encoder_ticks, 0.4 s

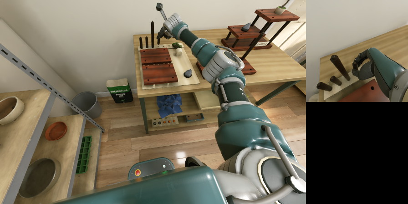R joints 78 28 -70 49 -135 47 -89, 850 -213 913, 49 44 -75, 67 -74 0, 12, tips 15 32 124, 23 58 125, 6 59 125, -10 41 58, -21 39 53. Torso joints 595. Base. Camera 123 -17 1302, 51 -11 -85, -20 -98 0
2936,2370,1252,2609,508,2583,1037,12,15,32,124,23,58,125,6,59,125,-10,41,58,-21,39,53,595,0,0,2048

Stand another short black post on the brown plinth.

2944,2516,1262,2791,505,2678,1093,0,16,39,122,23,55,124,6,55,124,-10,42,56,-21,40,52,595,0,0,2048
